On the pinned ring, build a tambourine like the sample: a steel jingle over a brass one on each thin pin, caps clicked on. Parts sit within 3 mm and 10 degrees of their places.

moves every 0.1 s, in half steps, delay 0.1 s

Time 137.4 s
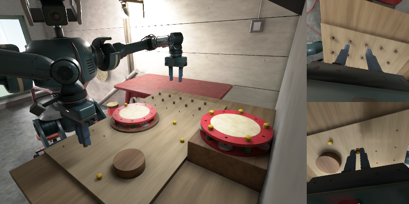C523 R447573358500600499420501560013e380499333 L527566475500600500580500440046e494519541

R521488603
R518492605
R519494603
R521496603
R521496603e568482552
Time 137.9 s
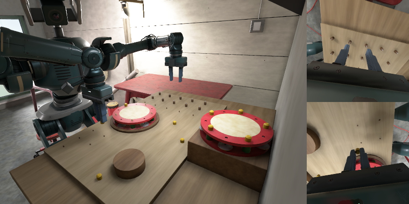C523 R452571386500600500420500560013e398494342 L527566475500600500580500440046e494519541

R519498601
R516498582
R512500559
R507500532
hold
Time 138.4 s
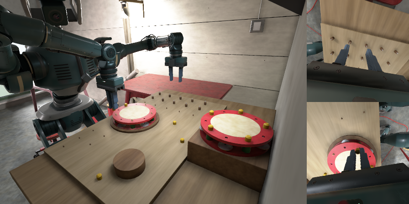C523 R456570407500600500420500560013e410491353 L527566475500600500580500440046e494519541

hold
hold
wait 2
R498500498
hold
hold
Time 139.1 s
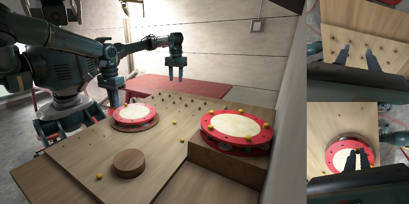C523 R456570407500600500420500560013e410491353 L527566475500600500580500440046e494519541

hold
R500518498
R500534498
R500532498
R500522500
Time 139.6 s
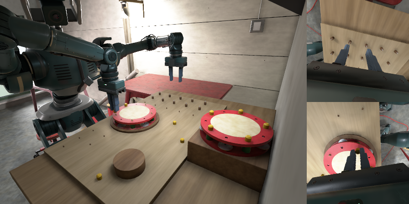C523 R456575407500600500420500560013e411494352 L528566475500600500580500440046e494519541

R500516500
R500516500
R500512498
R500512498
hold
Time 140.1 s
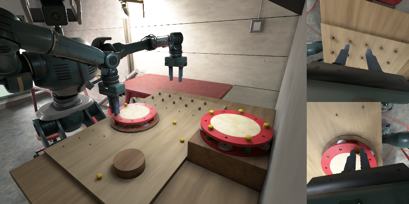C523 R456577407500600500420500560013e412495352 L527566475500600500580500440046e494519541

hold
R500504500
R500496500
R500494500
hold
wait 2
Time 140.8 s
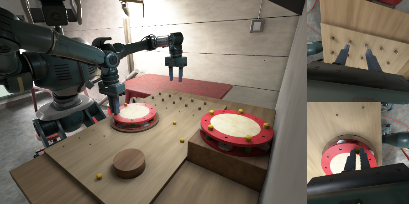C523 R456577407500600500420500560013e412494352 L527566475500600500580500440046e494519541

R500502500
R500504500500500500510
R500504500
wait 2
R500500500
R500494500
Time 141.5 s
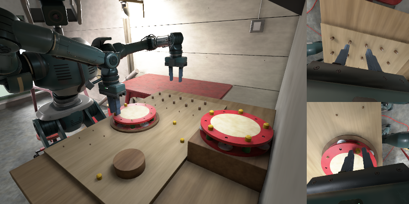C523 R456577407500600500420500560023e412495352 L527566475500600500580500440046e494519541

R500486500
R501484496
R500488490500500500505
R502490464
R503490436e465498470
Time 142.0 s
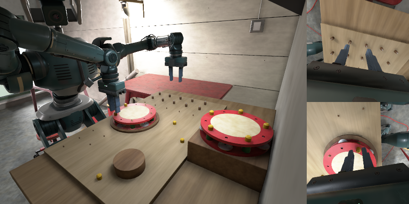C523 R456574406500600500420500559028e409494350 L527566475500600500580500440046e494519541

R504492409
R504494395
R503496391
R505498389
R505500391
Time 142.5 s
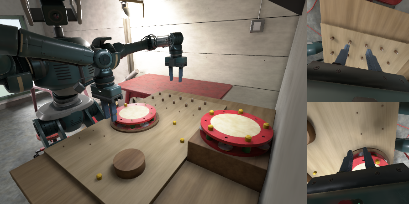C523 R458573380500600500420500560028e396497339 L527566475500600500580500440046e494519541

R505502391
R503504389e465514480
R503504389
R505504391
R504506395
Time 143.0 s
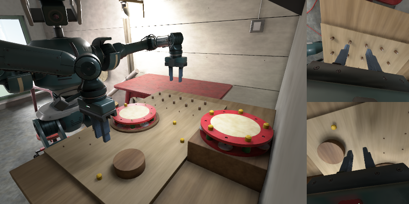C523 R459573351500600500420500560028e387502333 L527566475500600500580500440046e494519541

R503506413
R503504438
R502502468
hold
hold
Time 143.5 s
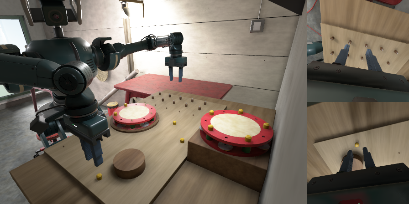C523 R460574334500600500420500560028e385505332 L527566475500600500580500440046e494519541

R502498500
hold
R502504500
R502524500
R504544501
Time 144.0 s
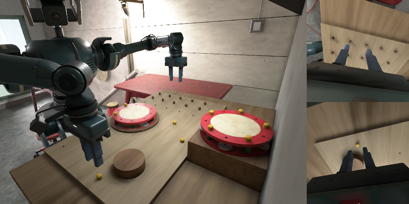C523 R460576334500600500420500560028e386506332 L527566475500600500580500440046e494519541

R502556500
R502554500
R500538500e508512499
R500520500e506502501
R500508500
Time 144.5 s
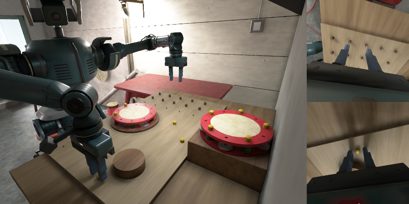C523 R461587334500600500420500560028e388510332 L528566475500600500580500440046e494519541

hold
hold
R500498500500500500472
hold
hold
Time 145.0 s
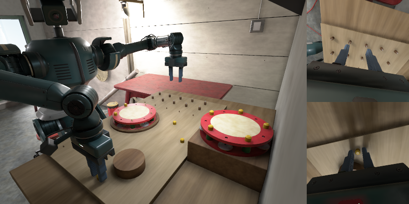C523 R461587334500600500420500560014e388510332 L527566475500600500580500440046e494519541

hold
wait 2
R500498500
R500484500
R500464500
R499438504
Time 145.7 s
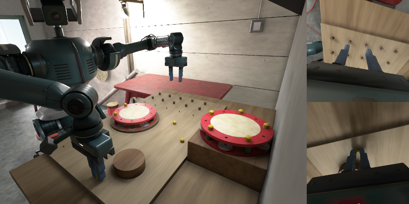C523 R461585334500600500420500560013e388509332 L527566475500600500580500440046e494519541

R502422511
R510438534
R517470564
R522488587
R525490600e540478525
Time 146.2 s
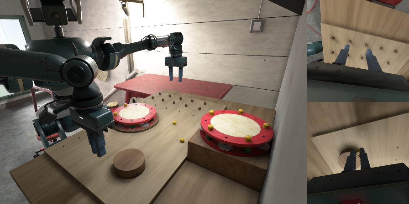C523 R463572343500600500420500560013e390502334 L527566475500600500580500440046e494519541

R528492606e547478531
R528496606e551482533
R526500606
R526500606
R526502608
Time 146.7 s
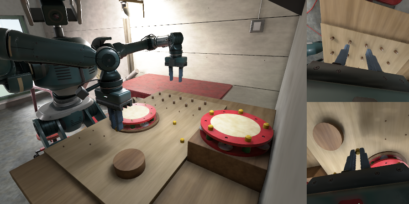C523 R470570371500600500420500560013e404498344 L527566475500600500580500440046e494519541

R527504604
R522504585
R516502560
R509500530
R502500511
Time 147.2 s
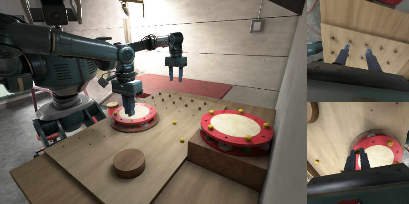C523 R475571393500600500420500559013e414498353 L527566475500600500580500440046e494519541

hold
hold
R500516498
R500532498e506508503
R500532498
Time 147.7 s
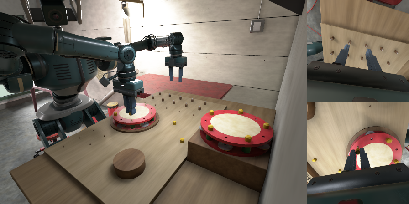C523 R475573394500600500420500560013e415499353 L527566475500600500580500440046e494519541

R500520498498500500500
R500516500
R500516500
R500516498
R500512498
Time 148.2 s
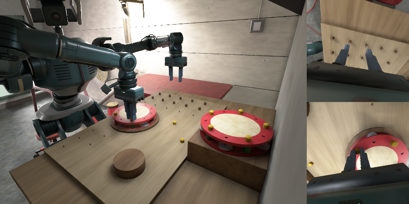C523 R475578394500600500420500560013e416500353 L527566475500600500580500440046e494519541

hold
hold
R500502498
R500494500
R500492500
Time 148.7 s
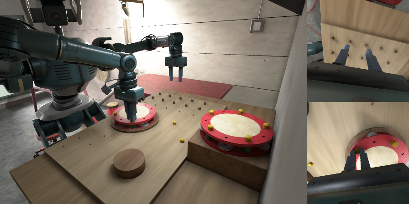C523 R475578394500600500420500560013e416500353 L528566475500600500580500440046e494519541

hold
hold
hold
R500502498 L497500479500500500482
R500506498500500500510 L494500454
R500506498500500500509 L490502427
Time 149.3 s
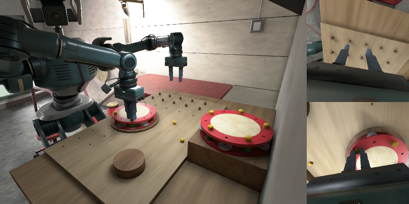C523 R475578394500600500420500560013e416500353 L527566472500600500580500440038e496517538

R500500500 L487504409
R500490502 L487506400e538456421
R500482500 L487508398e533456416
R498482498 L487510398498500500500
R493484493 L485512398
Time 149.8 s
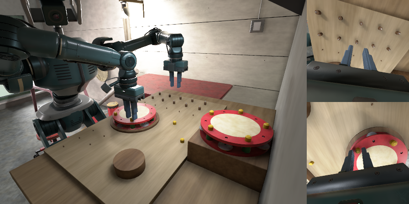C523 R475576394500600499420500560022e415499353 L524567448500600501580500440028e506506517

R478484476 L485512398
R463484457 L487512398
R448482438 L487514398
R441482429 L487516400e505496403
R436484424 L485516400e499500402
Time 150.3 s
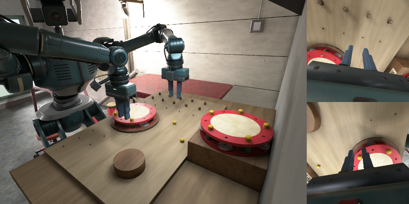C523 R467571383501600499420501560022e402496344 L520571421500600501580500440028e509504491

R436486424 L486516402e492504403
R436488424 L490514419
R436488426e415502465 L493508444
R436490426502500502500e416504471 L495504471
R438492426e415508475
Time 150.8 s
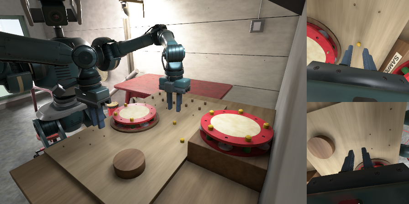C523 R450567363501600499420501560022e379496333 L518574400500600500580500440028e507505472

R438494424e416514479
R440492427
R449496441
R463498457
R481498479
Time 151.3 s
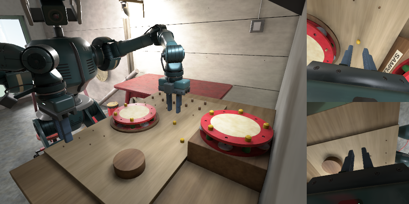C523 R435566345500600500420500560022e360501330 L517574399500600500580500440028e507505472

hold
hold
R500500500
L502504500
L502522500
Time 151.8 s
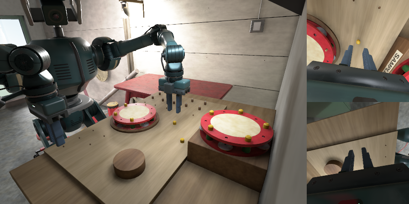C523 R433566343500600500420500560022e360501330 L518574400500600500580500440028e507505472

L504546501
L502558500
L500554498
L500538498
L500520500
